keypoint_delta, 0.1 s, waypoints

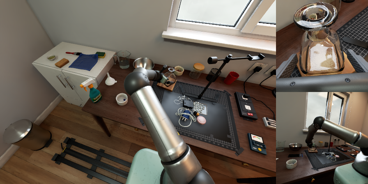R 243 673 668, 68 59 44, 54 0 -84, 110. Camera 754, 0 79 61, 100 0 0

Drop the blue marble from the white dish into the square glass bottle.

R436468470496523485480525475
